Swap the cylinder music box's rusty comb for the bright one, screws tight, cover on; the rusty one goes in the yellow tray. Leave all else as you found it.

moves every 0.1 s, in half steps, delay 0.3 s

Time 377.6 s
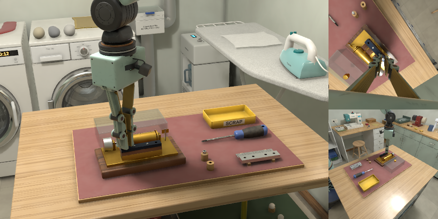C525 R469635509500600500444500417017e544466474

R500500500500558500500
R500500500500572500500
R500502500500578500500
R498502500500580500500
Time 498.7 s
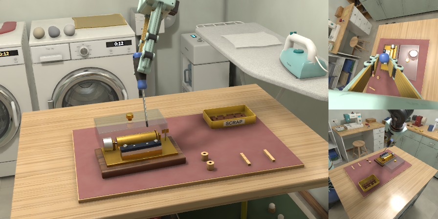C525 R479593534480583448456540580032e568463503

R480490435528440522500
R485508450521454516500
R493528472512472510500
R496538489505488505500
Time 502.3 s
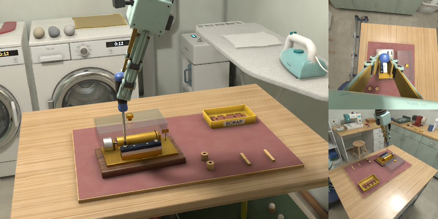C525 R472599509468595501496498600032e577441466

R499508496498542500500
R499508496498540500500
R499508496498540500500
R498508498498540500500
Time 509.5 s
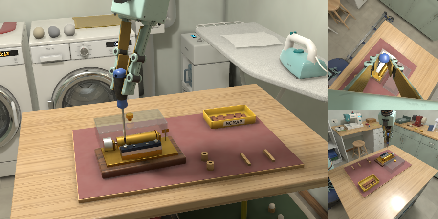C525 R471597511479594475421498561032e569450479

R494504501500428502500
R496506497500462502500
R498508500
R500508500500506500500
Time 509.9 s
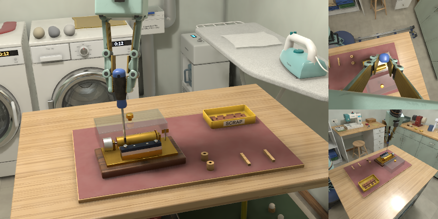C525 R469597512499594466400499498032e557460484

R502510500500510500500
R502510500500510500500
R502506500502512502500
R502506500500516500500
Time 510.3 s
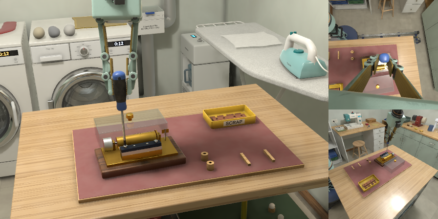C525 R469599512499594466400499501032e556461485

R502506500500524500500
R502506498502542500500
R505506497502560500500
R507506497502578498500
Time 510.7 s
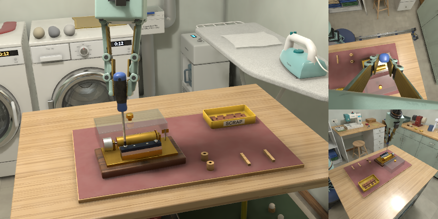C525 R470599512492594466401498517032e559459485

R507506497500588498500
R507506495500588498500
R505506493498584498500
R503506493499574496500
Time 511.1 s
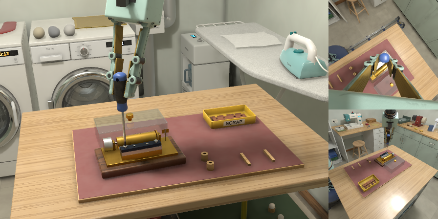C525 R471599511476594475422497563032e569450479

R501506494499566496500
R501506494498560498500
R501506494498554500500
R501506494498550500500
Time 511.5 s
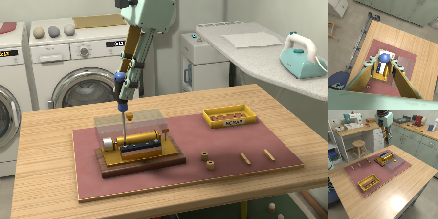C525 R472599510467594494475497597032e576443470

R499504496498546500500
R499504496496544499500
R499504496498540500500
R499504496498538500500
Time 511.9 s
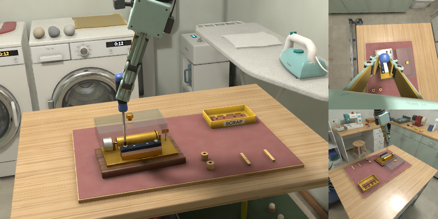C525 R472599509466594506507497600032e577440463

R499504496498538500500
R498504498498538500500
R499504496498538502500
R499504496498538500500
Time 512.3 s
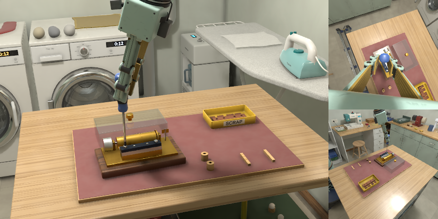C525 R472599508469594515537497593032e576440459

R496504497498540500500
R497504495498542500500
R497504495500544502500
R497504495498548502500
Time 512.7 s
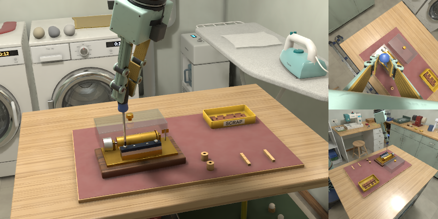C525 R472599507475594523562497578032e574440456

R494504497498554502500
R494504497498560500500
R494504497500564502500
R494504499500572502500
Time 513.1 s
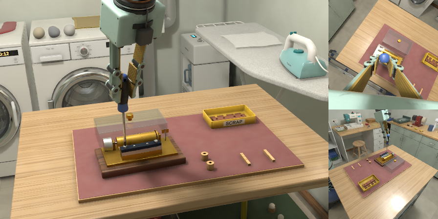C525 R471599506485594530586497551032e568442452

R492504499500580502500
R492504500500588502500
R491504502502590502500
R491504504502592502500
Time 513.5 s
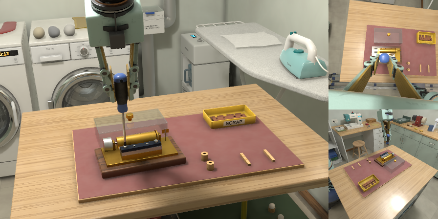C525 R469599506503594533600497499032e558449452

R493504505502592502500
R493504507502592502500
R495504507502592502500
R496504509502592500500
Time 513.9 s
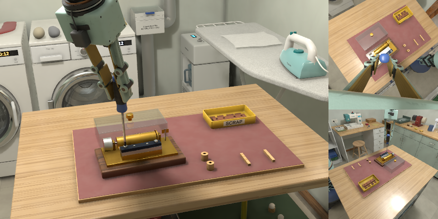C525 R467599506524594524576497436032e545460457

R496504509502592500500
R499504508502582500500
R500504508502568502500
R501504504502542502500
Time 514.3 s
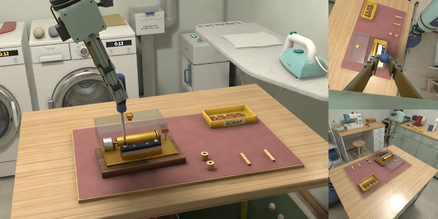C525 R466599508535594504517497402031e537470467

hold
hold
R500500498502496500500
R500496500498496502500
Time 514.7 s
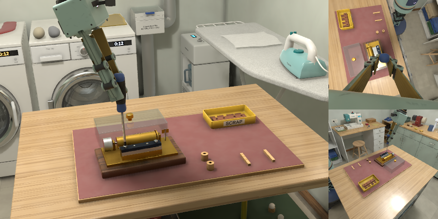C525 R466599509533594492484497401031e537473474

R500492500
R500488500498494500500
R501490496500468498500
R500492492502438498500
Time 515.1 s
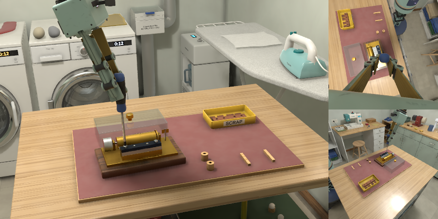C525 R466599509533594492486497401031e538472473

R500496488504414499500
R504496491504398501500
R506498491502390500500
R508496491500388500500
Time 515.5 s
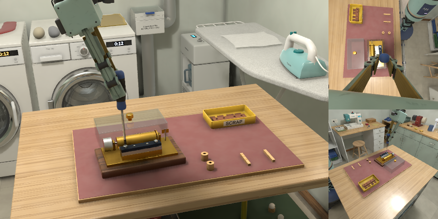C525 R467598507534594509535497406031e538469466

R507498493500390502500
R511496496500392502500
R511496496498398502500
R511496498498406500500
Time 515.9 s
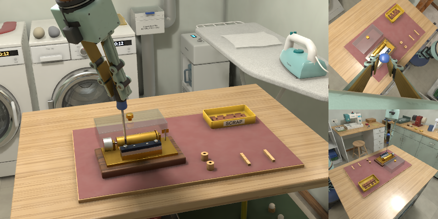C525 R468598506519594529588497453031e548456454

R508498501498416500500
R507498503498426500500
R507498503498434500500
R506498503498440500500
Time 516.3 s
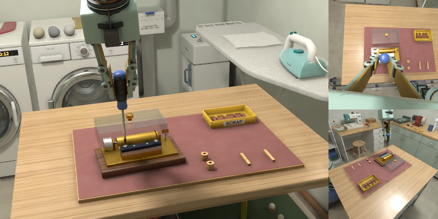C525 R470597506495594535597497522031e563445451

R504498503498446500500
R503498505500454500500
R503500505500456500500
R503500505500456500500
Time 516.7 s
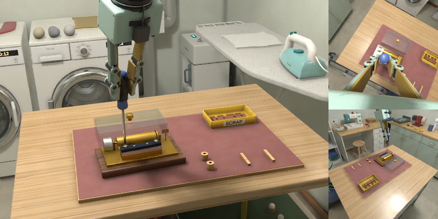C525 R471597506480594529577497564031e572441453

R503500505498458500500
R502500502498460500500
R501498504498462500500
R501498504500462500500
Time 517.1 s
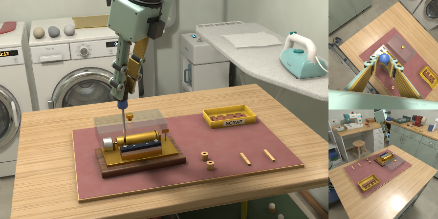C525 R472597507472594521553497585031e576439456

R501500504500460500500
R500500502500460500500
R499500504500460500500
R501500504498460500500
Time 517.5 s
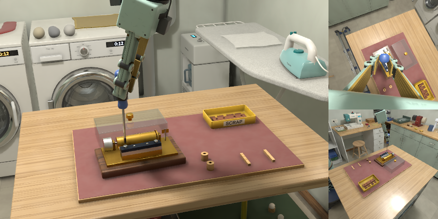C525 R472597508468594512526497596031e578439460

R501500506498458500500
R501500506500454500500
R499500504500450502500
R499502504500446500500
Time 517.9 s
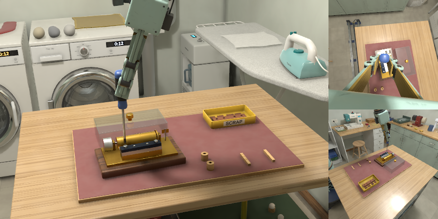C525 R472597509466594501496497600031e578440465

R497502506498442500500
R495500507498434500500
R495500507498426502500
R493500505500420502500
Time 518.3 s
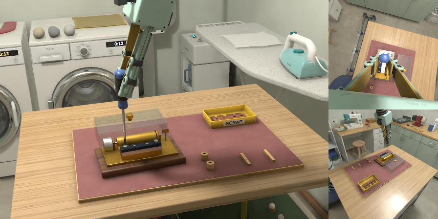C525 R472597510469594488458497590031e576443471

R493502505500410500500
R491502504500404500500
R489504502498408500500
R492502500498422500500
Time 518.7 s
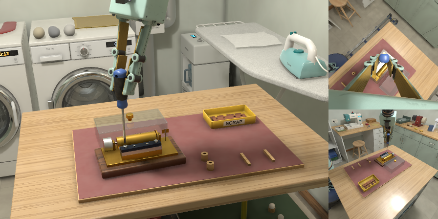C525 R470597511484594471409497542031e568451480

R494506499500456500500
R498508500
R502508500500504502500
R502510500500508502500
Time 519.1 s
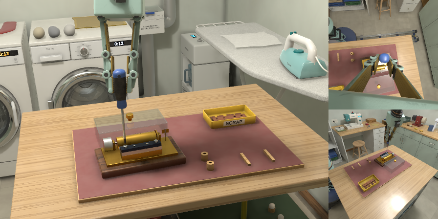C525 R469598512500594466400499497031e556461485

R502510500500510500500
R500506500500512500500
R500506500500514500500
R500506500500520500500
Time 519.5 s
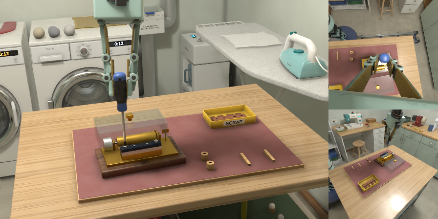C525 R469599512497594466400498502031e557461485

R502506498502538500500
R505506497502558500500
R507506495502576500500
R507506495500588498500
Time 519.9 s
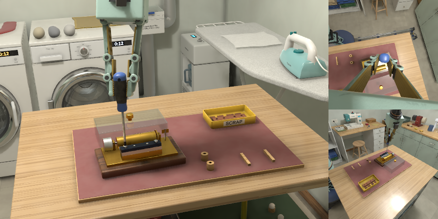C525 R470599512491594466402498520031e560458485

R507506495500588498500
R505506495498582498500
R505506495498574498500
R503506494498568498500
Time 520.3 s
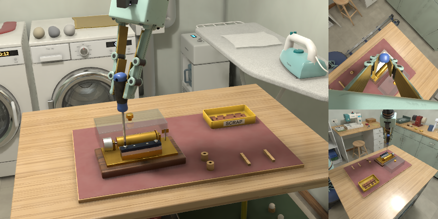C525 R471600511473594479432496573031e572448477

R503506494500562498500
R501504494500554500500
R499504496498550500500
R499504496498546500500
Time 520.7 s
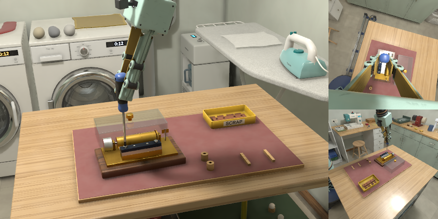C525 R472600509466594495477497597031e577442469

R499504496498542500500
R499504496500540500500
R499504496500538500500
R499504496498536500500
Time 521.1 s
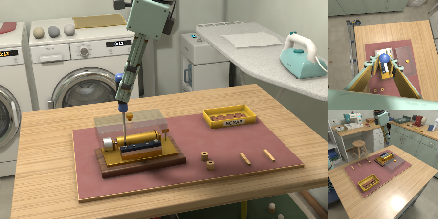C525 R472600509466594507512497599031e577440463

R498504498498536500500
R498504498498538500500
R499504496500538500500
R499504496500538500500
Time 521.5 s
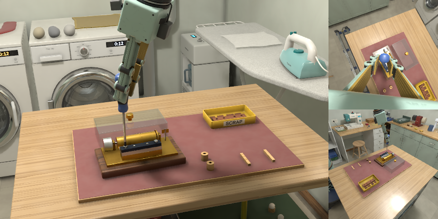C525 R472600508470594516540497592031e576440459

R497504495500540500500
R496504497500544500500
R496504497500548500500
R496504497498552500500
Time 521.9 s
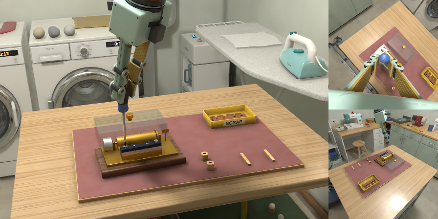C525 R471600507477594526568497573031e573440455

R496504497498558500500
R496504497500564502500
R494504499500572502500
R492504499500578500500
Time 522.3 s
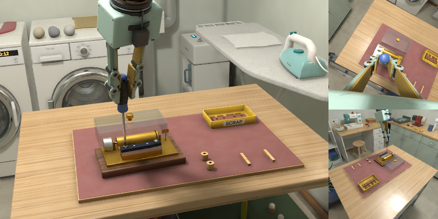C525 R471600506487594532589497545031e567443452

R492504500500584500500
R492504500502590502500
R493504503502592502500
R493504505502592500500
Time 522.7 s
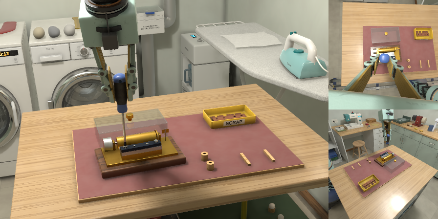C525 R469600506508594533599496488031e555451452

R493504507502594500500
R495504507502594502500
R496504509502592502500
R496504509500592502500
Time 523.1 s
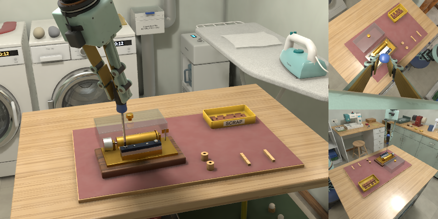C525 R467600506528594522568497427031e542463458

R499504508500586502500
R501504506500576502500
R501504504502550502500
R500504502502522500500
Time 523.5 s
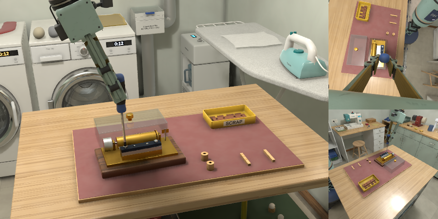C525 R466600509535594500507497400031e537472470

R498504498
hold
hold
R500502500
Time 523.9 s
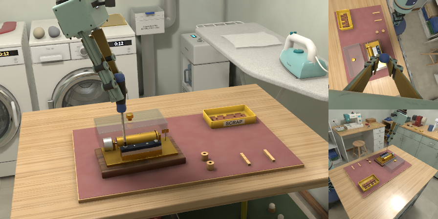C525 R466600509534594492484498401031e537473473

R500498500500496500500
R498494498500494500500
R498488498
R500488498500484500500
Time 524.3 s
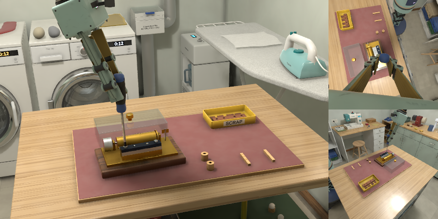C525 R466600509534594493485498401031e537473473

R500492498500464500500
R501496494500442500500
R501496492502426498500
R502496490502416500500
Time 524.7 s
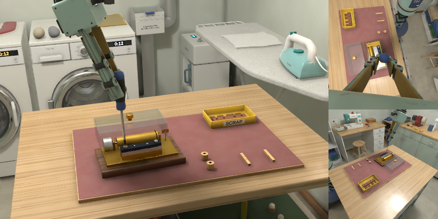C525 R466598509534594497499497400031e537471471

R504498491502414500500
R505498493502414500500
R507498493500414502500
R507498493500414500500
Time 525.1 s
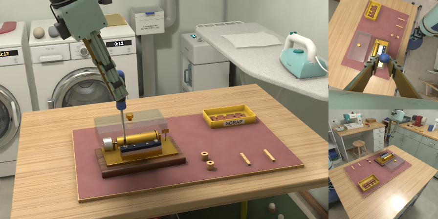C525 R467598507529594520561497421031e541464460

R509496496500416502500
R509498498498416500500
R510496500498416500500
R508498501498418500500
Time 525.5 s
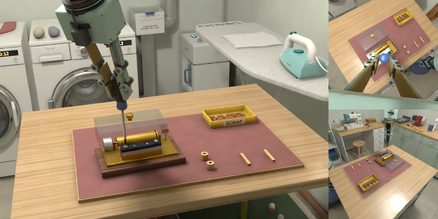C525 R468598506514593533594498466031e551454452

R510498502498422500500
R508498501498428500500
R506498503498434500500
R505498505498440500500
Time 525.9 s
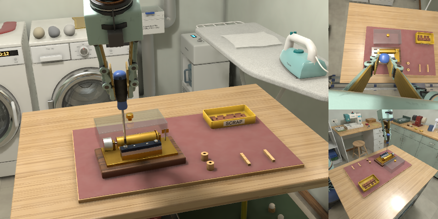C525 R470598506493594535596497528031e564445451

R503500505498448500500
R505500505498452500500
R503500505500454500500
R503500505500458500500
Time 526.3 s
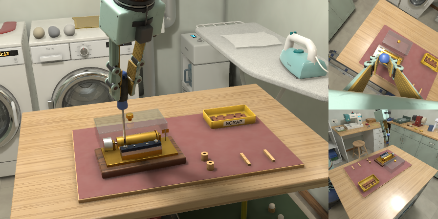C525 R471598507477594527571497570031e572440453

R502498502498460500500
R501498504498462500500
R501500504498462500500
R501500504500462500500
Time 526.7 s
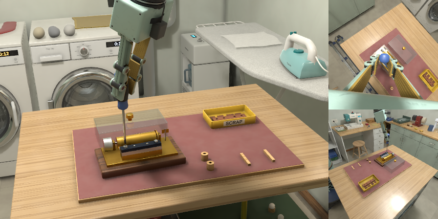C525 R472598507471594519549497587031e576439457

R501500504500462500500
R501498504500462502500
R499500504500460502500
R499500504500456500500
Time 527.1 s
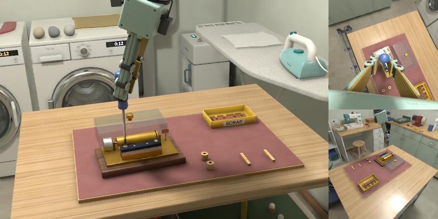C525 R472598508467594509519497598031e578439461

R499500504500452500500
R499500504498448500500
R499500506498444500500
R497502507498436500500
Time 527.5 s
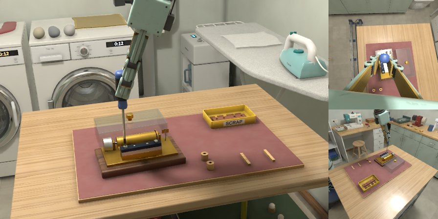C525 R472598509466594498485497599031e578440466

R497502507500430500500
R495500507500424502500
R493500507500420502500
R493502505498416500500
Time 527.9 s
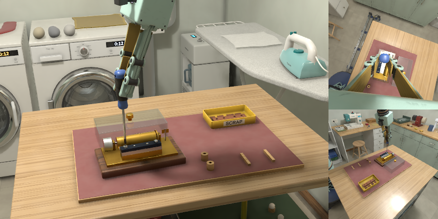C525 R471598511472594481440498580031e574445474

R491502502498414500500
R491502502500418500500
R492502500500428500500
R494504499500444500500
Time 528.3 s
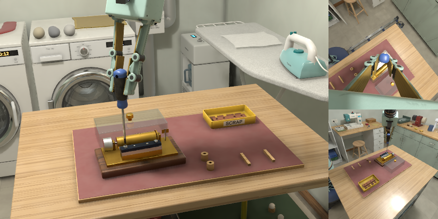C525 R470598511486594469407498537031e565454482

R496506499500472500500
R500508500
R502510500500506502500
R502510500500510502500
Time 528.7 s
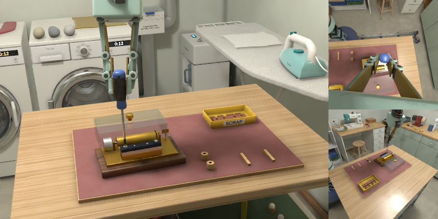C525 R469598512500594465400499497031e556462485

R502508500500510500500
R500508500502512500500
R500506500500516500500
R502506500502516500500
